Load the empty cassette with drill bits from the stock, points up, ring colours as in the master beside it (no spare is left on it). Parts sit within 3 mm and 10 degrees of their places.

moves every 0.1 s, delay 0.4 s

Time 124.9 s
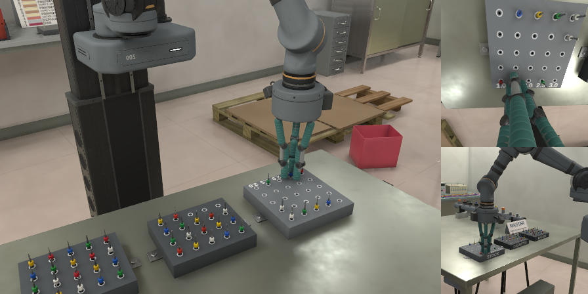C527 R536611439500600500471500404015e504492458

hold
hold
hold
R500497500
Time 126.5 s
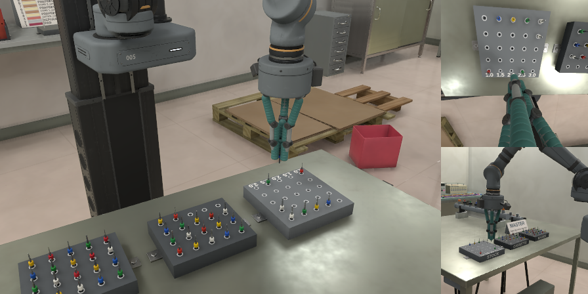C527 R527597433500600500471500404006e492481456

R456500473
R458502474
R462505476
R470510481
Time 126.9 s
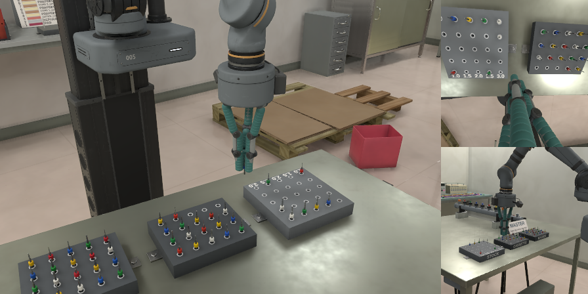C527 R507597421501600500471500404006e479478448

R479515487
R488514492
hold
R500501500
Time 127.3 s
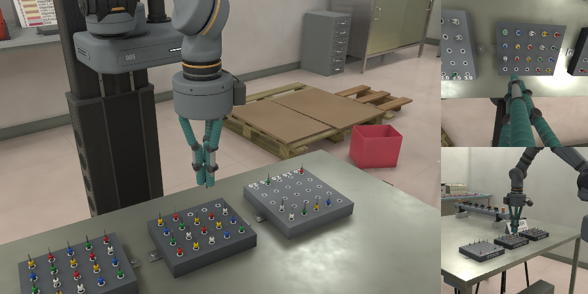C527 R489598410500600500471501404006e467479441

hold
hold
R500500500
R500502500
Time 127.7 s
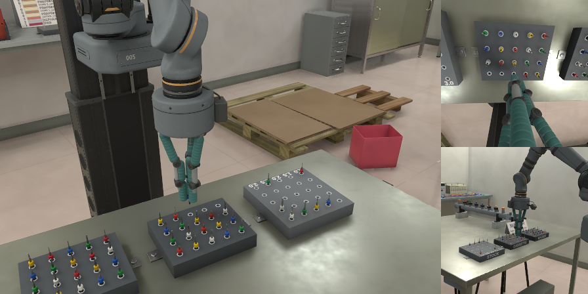C527 R483603406500600500471500404006e464482436

R500510500
R500518500
R500519500
R500514500
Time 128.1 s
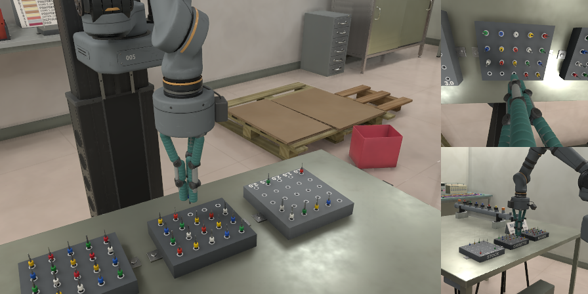C527 R483603406500600500471500404006e464482436

R500508500
R500505500
hold
R500501500
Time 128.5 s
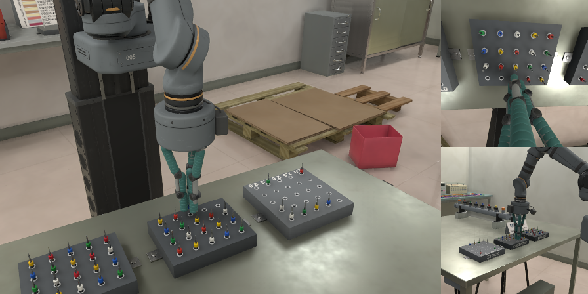C527 R483610406500600500471500404006e466486434

hold
hold
R500500500500500500510
R500500500500500500509
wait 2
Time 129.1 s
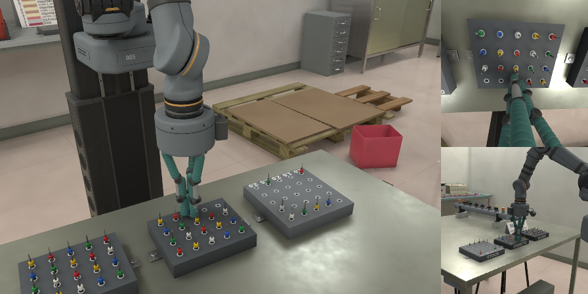C527 R483612406500600500471500404006e467488433

R500496500
R500490500
R500483500
R500478501
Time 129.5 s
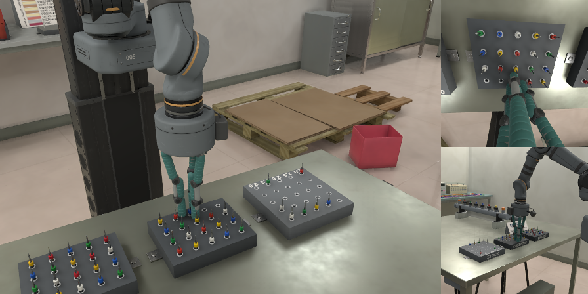C527 R483612406500600500471500404015e467488433

R505477504
R515482509
R526488516
R534493522
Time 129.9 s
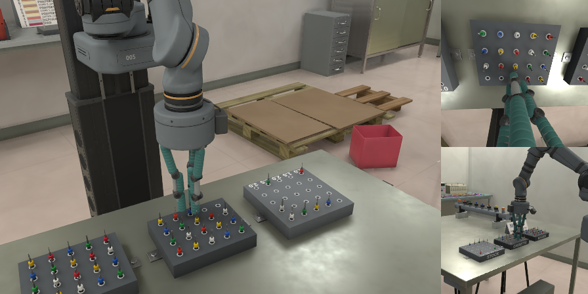C527 R483608406500600500471500404015e465485435

R539496526
R541498527
R541499527
R541500526
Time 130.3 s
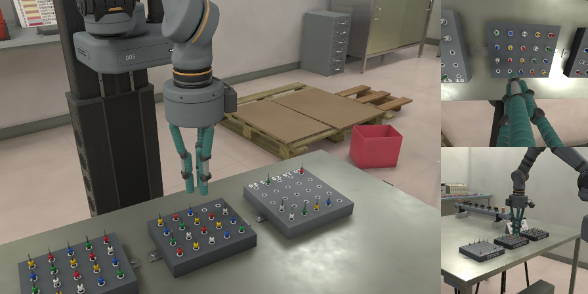C527 R489600410500600500471500404015e468479440

R538501525
R534503522
R526507517
R516511510
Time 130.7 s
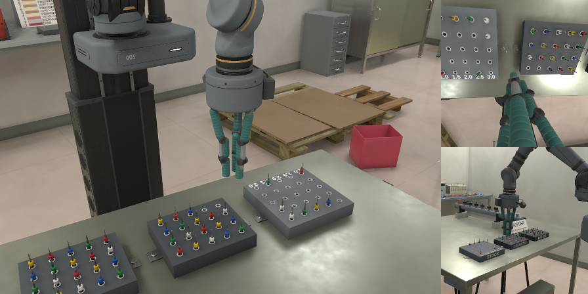C527 R506598421500600500471500404015e480479448

R508516505
R503520501e506515495
R501520500e504516494
R499518499
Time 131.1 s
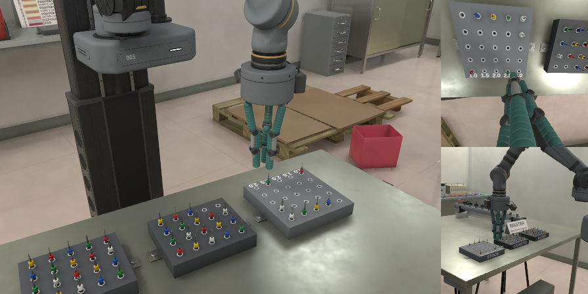C527 R521600431500600500471500404015e490481454

R500513500
R500507500
R500503500
hold
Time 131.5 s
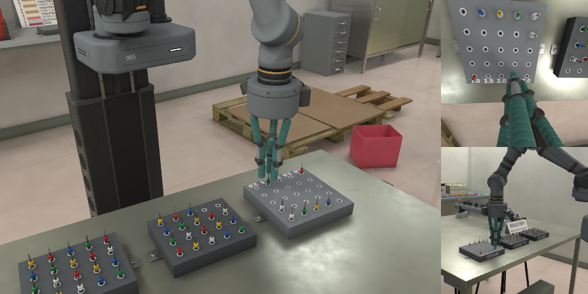C527 R523608432500600500471500404015e494487453

hold
hold
R500500500500500500485
hold
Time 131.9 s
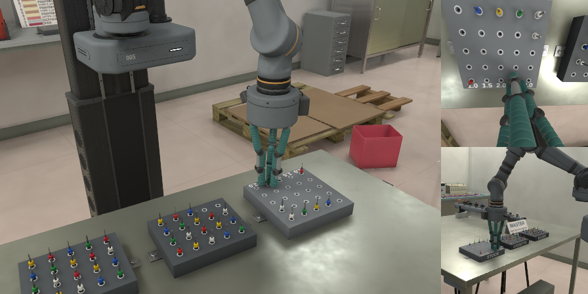C527 R523612432500600500471500404015e495489452

hold
hold
hold
hold
hold
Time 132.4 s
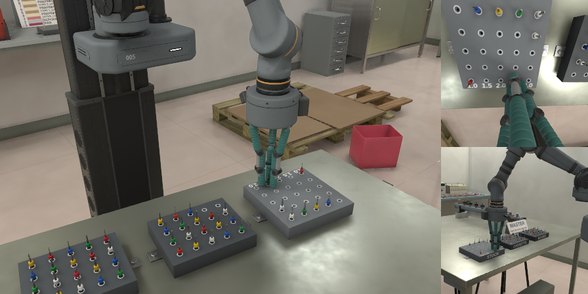C527 R523612432500600500471500404011e495489451

hold
R500496500
R500490500
R500483500
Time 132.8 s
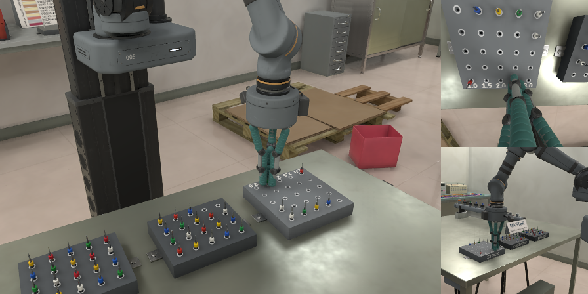C527 R523612432500600500471500404006e495489451

R500476500
R495474497
R486478492
R475485484
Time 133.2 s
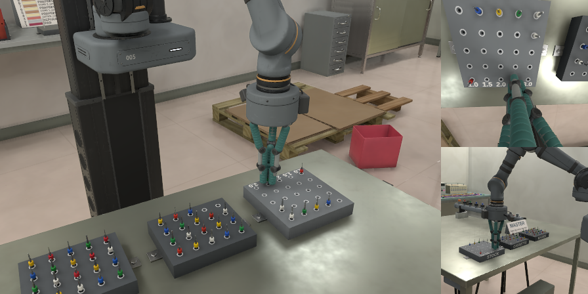C527 R523610432500600500471500404006e494488452

R466491476
R459496472
R457498471
R459502472
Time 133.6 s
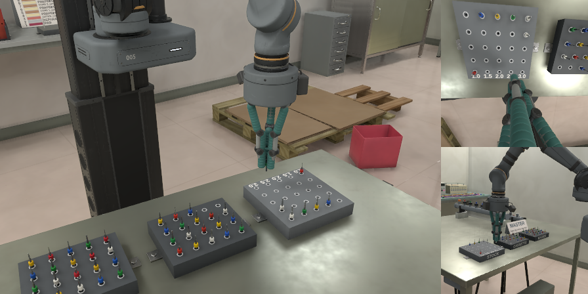C527 R521600431500600500471500404006e489481454

R462506475
R470511480
R479515486
R489513492
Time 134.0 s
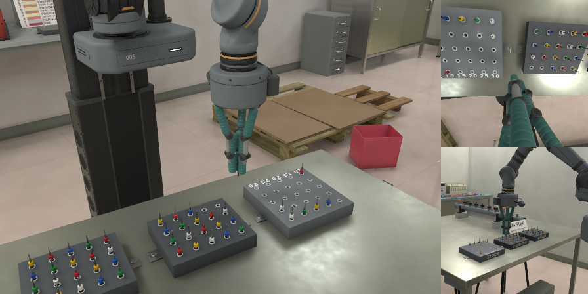C527 R506597421500600500471500404006e477478447

R496506497
hold
hold
hold
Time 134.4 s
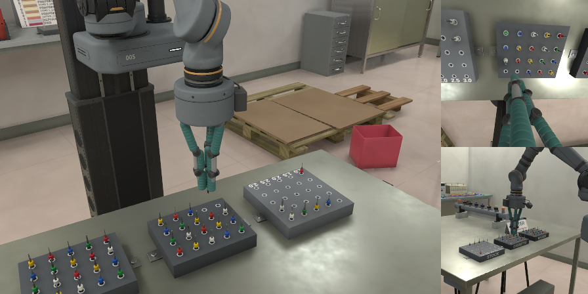C527 R491601410500600501471501404006e469481440

R500511500
R500520500
R500520500
R500514500
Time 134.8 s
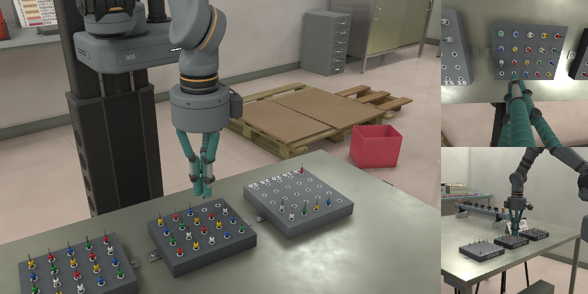C527 R490603410500600500471500404006e469482439

R500508500
R500505500
hold
hold
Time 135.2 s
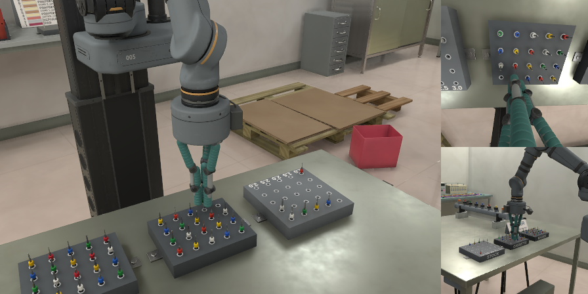C527 R490609410500600500471500404006e470486436

hold
R500500500500500500510
R500500500500500500509
hold
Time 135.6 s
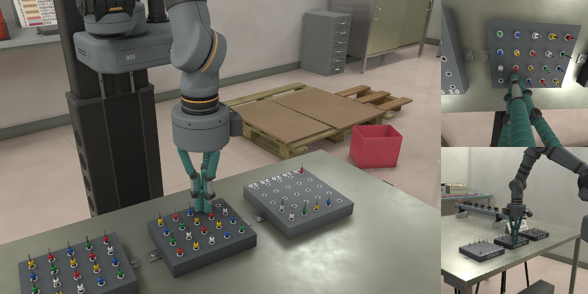C527 R490612410500600500471500404006e471488435

hold
R500496500
R500490500
R500483500
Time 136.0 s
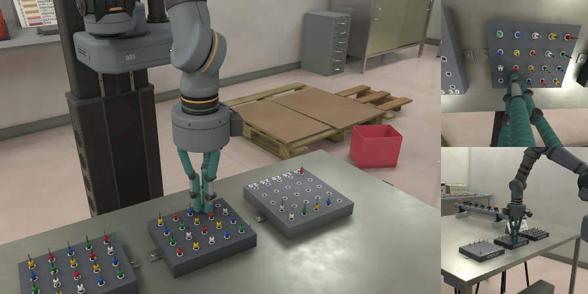C527 R490612410500600500471500404010e471488435

R500477500
R506477504
R516482510
R528488517
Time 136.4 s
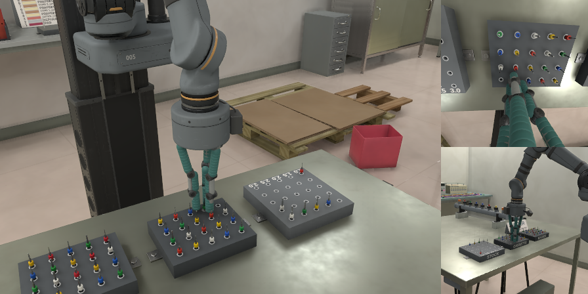C527 R490610409500600500471500404015e471486436

R537493523
R543496527
R545498528
R545499528
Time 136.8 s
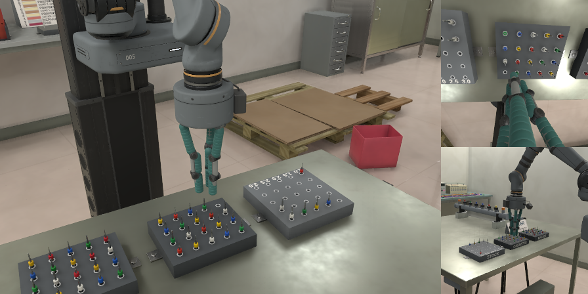C527 R493600411501600500471500404015e470480441

R545500527
R544500527
R544500528
R542501526
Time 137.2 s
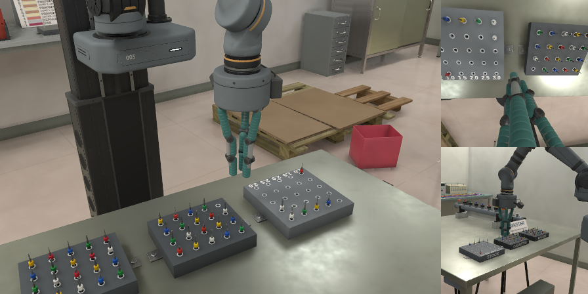C527 R510598422500600500471500404015e482479449

R537504522
R528508517
R518511511
R509515505
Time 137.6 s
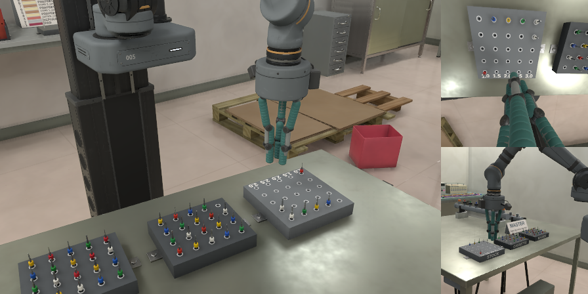C527 R529598434500600500471500404015e495482457

R503519501
R500520500
R500518500
R500513500
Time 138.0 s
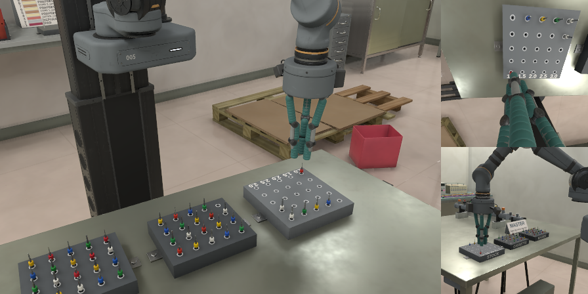C527 R542601442500600500471500404015e504486462

R500507500
R500503500
hold
hold
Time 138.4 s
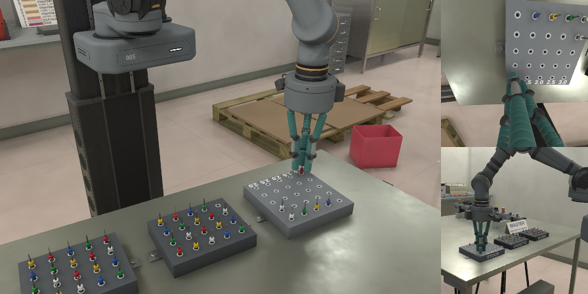C527 R543609443500600500471500404015e508492461

R500500500500500500485
hold
hold
hold
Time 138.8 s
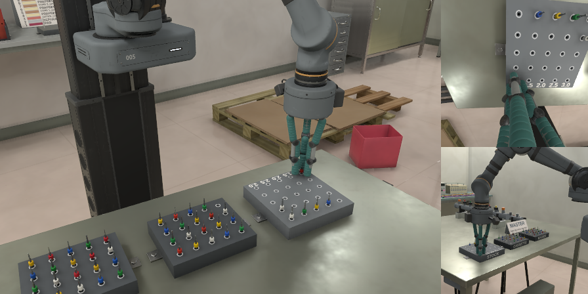C527 R543611443500600500471500404015e508493461

hold
hold
R500499500
R500494500
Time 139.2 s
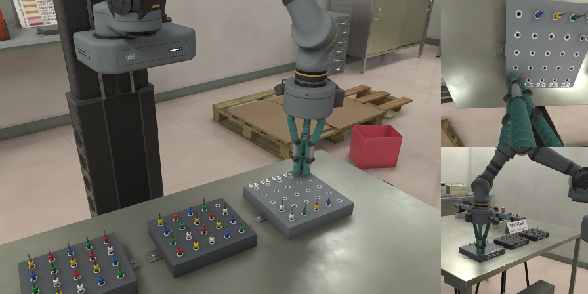C527 R543612443500600500471500404007e508493461

R499487500
R499479500
R498474499
R491475494
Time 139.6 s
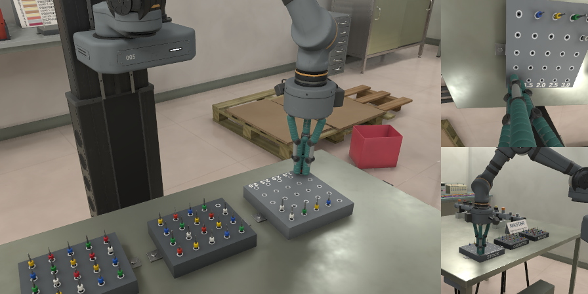C527 R543611443500600500471500404006e508493461

R480481487
R467488479
R458494473
R453497471
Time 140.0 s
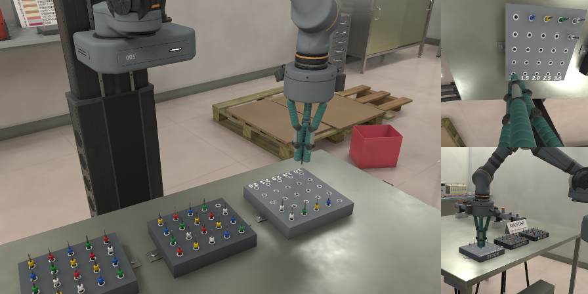C527 R542602442501600500471500404006e505487462

R453499471
R453500471
R453501470
R457504473
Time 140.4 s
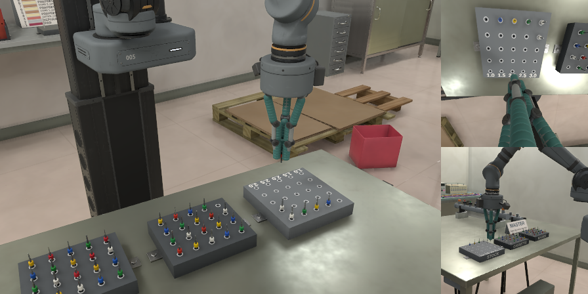C527 R527597433501600500471500404006e495481457

R463508476
R473513483
R483515489
R492510495
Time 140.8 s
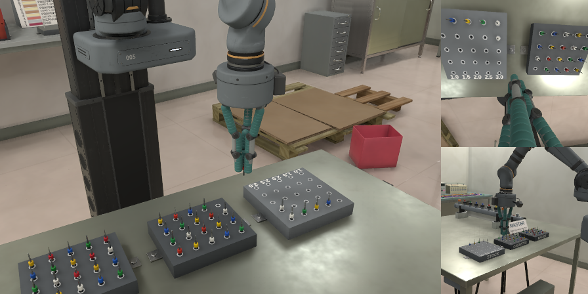C527 R507597420501600500471500404006e481479448

R497504498
hold
hold
R501510500
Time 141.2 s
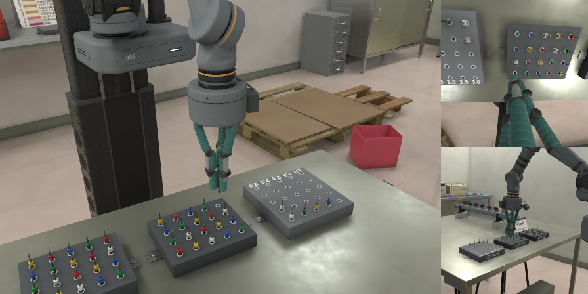C527 R497602414500600500471500404006e474481441

R501519500
R500520500
R500514500
R500508500
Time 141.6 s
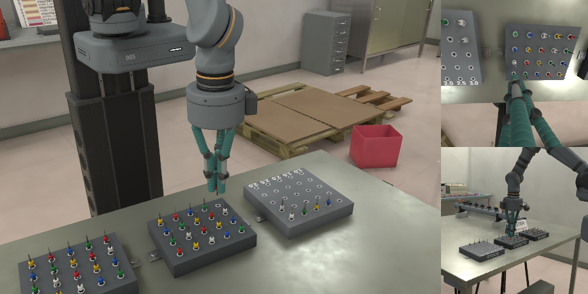C527 R496603413500600500471500404006e474482441

R500504500
R500502500
hold
hold
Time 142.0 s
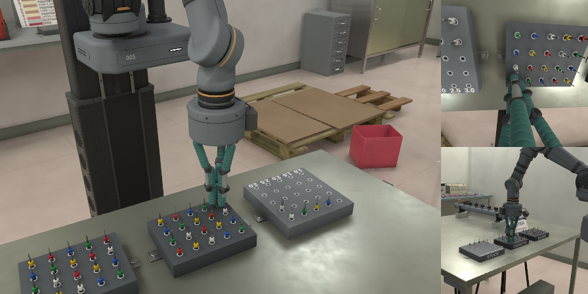C527 R496611413500600500471500404006e476487438

R500500500500500500510
R500500500500500500509
hold
hold
R500499500
